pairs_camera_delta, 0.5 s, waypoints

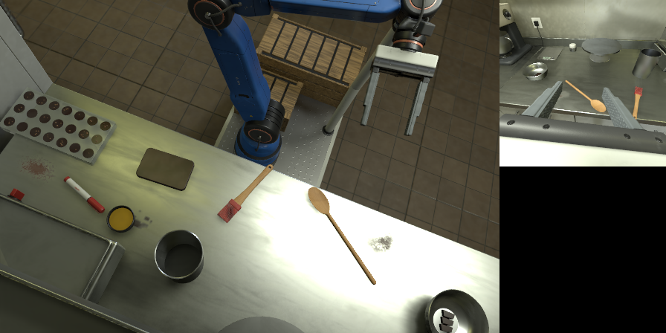R 309 -93 829, -24 97 7, -96 -24 16, 88. Camera 957, 10 -37 -92

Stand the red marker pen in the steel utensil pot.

position x=-189 y=+40 z=+24 rotation rx=+0.6 ry=+7.3 rz=+20.4 grip=-34
